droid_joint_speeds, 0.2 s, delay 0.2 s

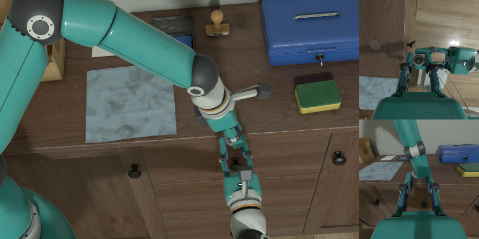R joints -22 94 46 90 64 44, 539 316 64, -9 100 -1, 100 9 0, 30. L joints 11 28 103 -33 32 17, 546 321 98, 29 2 -96, 9 -100 0, 27. Torso joints 520. Camera 494 -264 1080, -6 54 -84, 100 -3 -9

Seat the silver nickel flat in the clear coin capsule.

[0.00, 0.00, 0.00, 0.00, 0.00, 0.00, 0.78, 0.01, -0.04, 0.08, -0.10, -0.06, 0.08, 0.84, 0.000]
